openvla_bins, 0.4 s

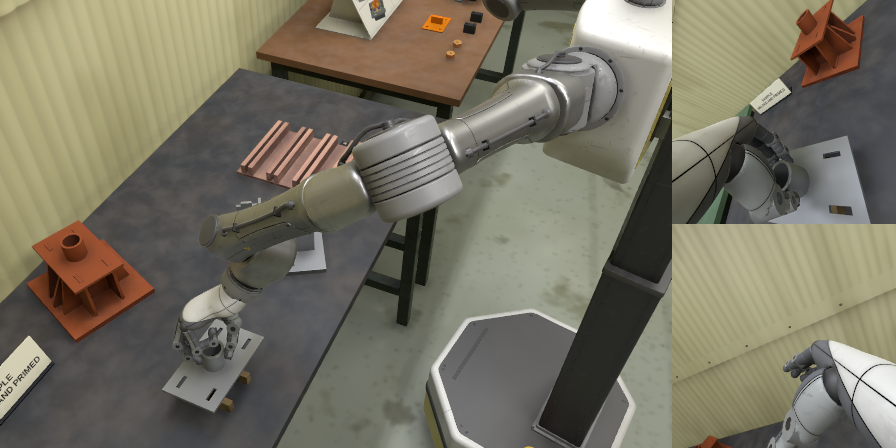R 30 -604 1360, -61 78 -12, -76 -53 39, 104, tips 9 -10 133, 25 112 135, 7 113 135, -11 113 131. L -209 217 1111, 3 87 50, 100 -7 6, 32, tips 14 -26 134, 26 -74 135, 8 -74 135, -11 -41 63. Camera 1037, 0 -71 -71

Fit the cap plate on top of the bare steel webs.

128 128 128 128 128 128 255 128 128 128 128 128 128 128 128 128 128 128 128 141 63 140 128 160 161 42 128 128 128 128 128 128 128 128 128 128 128 128
